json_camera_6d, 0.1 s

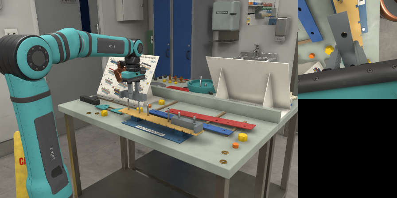R -70 -17 1251, 3 95 30, -67 24 -70, 30. Base. Camera 477, -3 -95 -30
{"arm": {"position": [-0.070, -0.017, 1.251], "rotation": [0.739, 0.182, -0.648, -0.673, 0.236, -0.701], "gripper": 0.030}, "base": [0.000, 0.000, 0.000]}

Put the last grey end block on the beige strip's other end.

{"arm": {"position": [-0.070, -0.004, 1.255], "rotation": [0.739, 0.182, -0.648, -0.673, 0.236, -0.701], "gripper": 0.000}, "base": [0.000, 0.000, 0.000]}
